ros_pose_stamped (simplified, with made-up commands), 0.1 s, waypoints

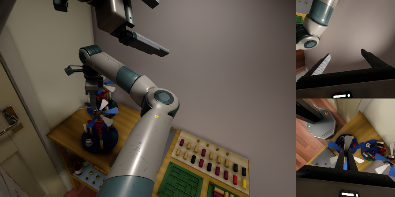R 491 237 1075, -5 4 -100, 65 76 0, 12. L 518 -37 1504, 87 -20 -44, 46 65 61, 128. Base. Camera 163 -259 1610, 66 40 -63, 60 -79 12
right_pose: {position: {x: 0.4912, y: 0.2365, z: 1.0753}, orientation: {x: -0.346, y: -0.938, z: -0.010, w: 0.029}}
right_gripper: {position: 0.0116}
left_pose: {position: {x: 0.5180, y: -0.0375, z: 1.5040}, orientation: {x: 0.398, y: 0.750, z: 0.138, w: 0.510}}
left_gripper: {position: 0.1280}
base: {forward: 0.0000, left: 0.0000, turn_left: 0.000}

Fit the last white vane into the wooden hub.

right_pose: {position: {x: 0.4831, y: 0.2494, z: 1.0597}, orientation: {x: -0.261, y: -0.965, z: -0.010, w: 0.031}}
right_gripper: {position: 0.0000}
left_pose: {position: {x: 0.5182, y: -0.0383, z: 1.5039}, orientation: {x: 0.398, y: 0.750, z: 0.138, w: 0.510}}
base: {forward: -0.0005, left: -0.0006, turn_left: 0.000}
